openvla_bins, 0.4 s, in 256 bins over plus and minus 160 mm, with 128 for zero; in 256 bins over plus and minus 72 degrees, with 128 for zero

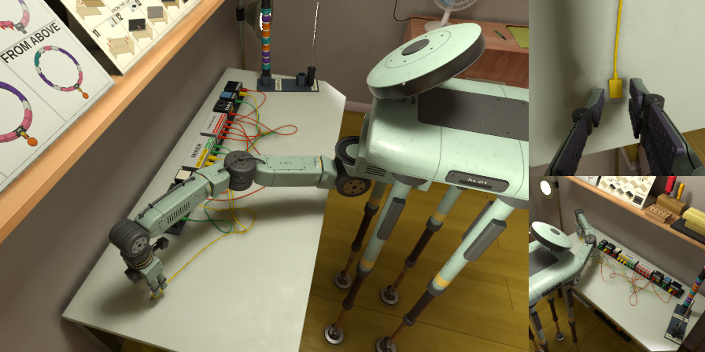R -315 311 967, 0 68 73, 84 40 -37, 30. Base. Camera 984, -1 -68 -73

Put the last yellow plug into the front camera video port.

129 145 151 128 126 125 63 128 128 128
